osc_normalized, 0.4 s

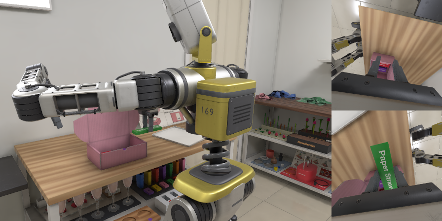R 425 -82 125, 0 0 -100, -100 10 0, 39. L 483 322 212, -2 -26 -97, 100 -8 0, 34. Base. Camera -508 647 505, 72 -65 -24, -67 -74 1

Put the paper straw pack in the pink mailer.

[0.048, 0.558, -0.021, 0.006, 0.007, 0.014, 0.36, 0.000, 0.000, 0.000, 0.000, 0.000, 0.000, 0.38, 0.000, 0.000, 0.000]
